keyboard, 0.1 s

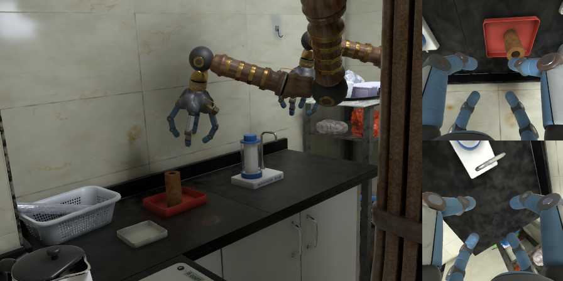R 341 256 1686, -17 96 24, 51 -12 85, 90, tips 0 -54 179, 55 0 179, 0 55 179, -55 0 179. L -89 292 1422, -20 94 26, -16 23 -96, 82, tips 0 51 179, 50 0 179, 0 -50 179, -50 0 179. Camera 551, -1 22 98, 100 6 0

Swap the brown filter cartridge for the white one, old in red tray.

R> d1
